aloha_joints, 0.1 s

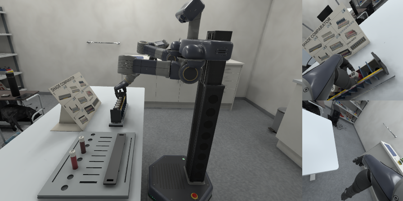R joints 40 102 86 87 -64 -92 -85, 222 -672 265, 0 0 -100, 77 -64 0, 96, tips 15 -12 123, 21 106 124, 4 106 125, -13 107 122, -28 104 102. L joints -10 91 -106 81 56 -77 101, 473 -131 117, 0 -1 -100, -100 -1 0, 9, tips 15 -30 124, 15 -62 125, 6 -45 63, -10 -42 56, -22 -42 51. Torso joints 525. Base. Camera 288 955 550, -3 -92 -38, -100 2 4
[-0.181, 1.593, -1.857, 1.410, 0.969, -1.349, 1.760, 0.09, 0.015, -0.030, 0.124, 0.015, -0.062, 0.125, 0.006, -0.045, 0.063, -0.010, -0.042, 0.056, -0.022, -0.042, 0.051, 0.690, 1.773, 1.503, 1.518, -1.120, -1.605, -1.486, 1.00, 0.015, -0.012, 0.123, 0.021, 0.106, 0.124, 0.004, 0.106, 0.125, -0.013, 0.107, 0.122, -0.028, 0.104, 0.102, 0.525, 0.000, 0.000, 0.000]

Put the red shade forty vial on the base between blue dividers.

[-0.186, 1.583, -1.863, 1.403, 0.959, -1.344, 1.764, 0.00, 0.016, -0.040, 0.122, 0.017, -0.053, 0.123, 0.006, -0.045, 0.063, -0.011, -0.042, 0.056, -0.021, -0.041, 0.051, 0.690, 1.773, 1.503, 1.519, -1.120, -1.605, -1.486, 1.00, 0.015, -0.012, 0.123, 0.021, 0.106, 0.124, 0.004, 0.106, 0.125, -0.013, 0.107, 0.122, -0.028, 0.104, 0.102, 0.525, 0.000, 0.000, 0.000]
